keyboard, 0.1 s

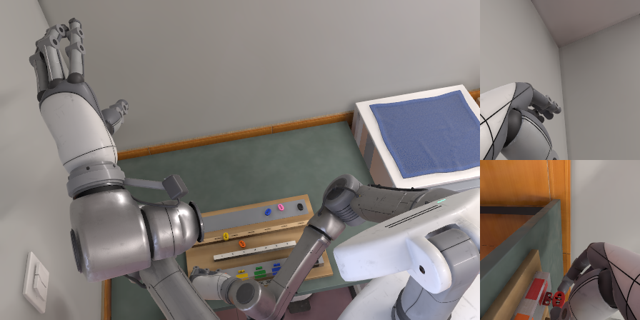R -188 1182 605, -17 59 79, -98 -7 -16, 9, tips 17 32 122, 18 68 124, 7 48 70, -11 45 62. L -214 383 492, -4 17 99, 37 92 -14, 104, tips 9 10 133, 25 -112 135, 6 -113 135, -11 -113 131. Base. Camera 1235, -6 76 65, 100 8 0

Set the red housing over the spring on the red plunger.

R> f2 x9
